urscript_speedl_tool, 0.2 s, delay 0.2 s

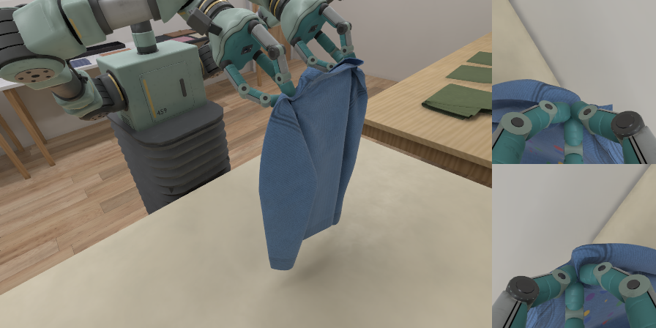R 44 150 374, 58 53 -62, -36 85 39, 3, tips 0 -4 147, 9 9 147, -10 7 145. L 165 151 488, 58 53 -62, 36 -85 -39, 2, tips 0 5 147, 6 -8 147, -10 -6 145. Base. Camera 601, -5 59 80, 100 8 0

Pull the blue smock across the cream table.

speedl(in_tool([0.000, -0.001, -0.001, 0.00, 0.00, 0.00]), a=5) # right
rq_move(215) # right
set_thumb([0.000, 0.000, 0.000]) # right
set_index([0.000, 0.000, 0.000]) # right
set_middle([0.000, 0.000, 0.000]) # right
speedl(in_tool([0.002, 0.001, -0.001, -0.02, 0.00, 0.00]), a=5) # left
rq_move(216) # left
set_thumb([0.000, 0.000, 0.000]) # left
set_index([0.000, 0.000, 0.000]) # left
set_middle([0.000, 0.000, 0.000]) # left
set_base([0.000, 0.000, 0.00])
